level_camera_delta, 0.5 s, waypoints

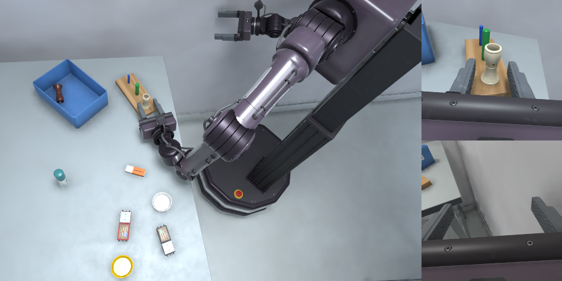R 234 883 918, -95 30 11, 13 4 99, 110. L -3 947 572, -40 21 89, 91 0 41, 44. Camera 1001, 20 88 43, 98 -22 0

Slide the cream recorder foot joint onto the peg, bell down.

R500500500500500500500 L521442456466500485500
